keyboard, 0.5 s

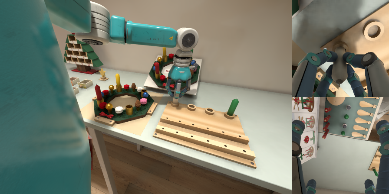R 512 -92 -59, 0 100 0, -55 0 83, 126, tips 0 -73 123, 72 0 123, 0 72 123, -72 0 123. L 129 260 454, -1 100 0, 98 1 -19, 16, tips 0 14 123, 15 0 123, 0 -15 123, -14 0 124. Base. Head 57 31. Camera 315, 0 51 86, 100 0 0

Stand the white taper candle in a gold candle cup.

L> a21 r60 s7 x16 thumb 0 -6 -4 index -8 0 -4 middle 0 8 -4 ring 9 0 -6
